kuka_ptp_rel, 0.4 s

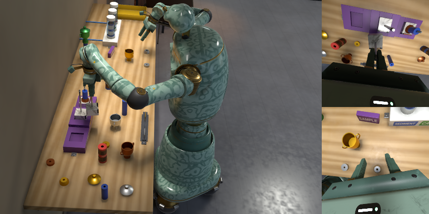R joints 109 125 -94 128 -106 74 -33, 340 -497 117, 49 13 -86, 26 -97 0, 54. L joints 114 47 -81 91 149 -136 -88, 543 279 229, -1 0 -100, -7 -100 0, 7. Torso joints 225. Base. Camera 314 1604 1259, -6 -77 -63, -100 0 9

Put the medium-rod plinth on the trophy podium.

L: PTP_REL {A1 -6.94, A2 -1.66, A3 7.93, A4 -18.72, A5 -7.83, A6 -5.57, A7 -23.34}
L: GRIP(0.0)
